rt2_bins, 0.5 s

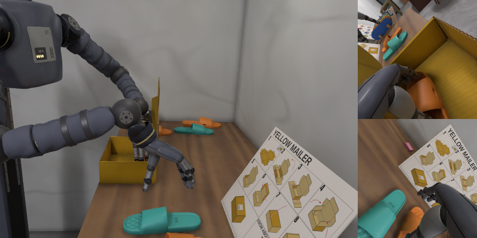R 608 -232 143, 6 -12 -99, 88 47 0, 96, tips 15 -10 124, 21 103 125, 4 103 125, -12 104 122, -28 102 103. L 429 109 38, 13 3 -99, -26 97 0, 88, tips 16 5 125, 21 -98 125, 4 -98 125, -12 -98 122, -27 -97 106. Base. Camera 753 -928 529, -16 95 -28, 98 18 4

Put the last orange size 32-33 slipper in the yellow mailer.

0 168 78 103 128 128 100 1 128 128 128 128 128 128 128 128 128 128 128 128 128 128 128 112 143 195 127 129 131 21 128 128 128 128 128 128 128 128 128 128 128 128 128 128 128 128 128 128
